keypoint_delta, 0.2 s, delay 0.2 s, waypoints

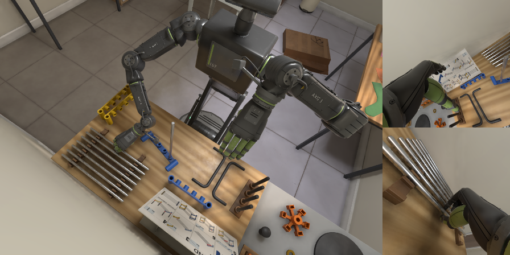R -262 1010 374, -52 85 -2, -52 -34 -78, 6, tips 15 32 124, 16 62 126, 6 44 74, -10 40 66, -22 39 59. L 182 520 245, 0 100 0, 55 0 83, 96, tips 15 12 123, 21 -106 124, 4 -106 125, -13 -107 122, -28 -104 102. Base. Camera 1037, 10 89 45, 99 -11 0

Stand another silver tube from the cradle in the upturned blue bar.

R500502500496497496503501505t500504500i500495500m500500499r500501500l500500500 L500500500500500500500500500 B499500500
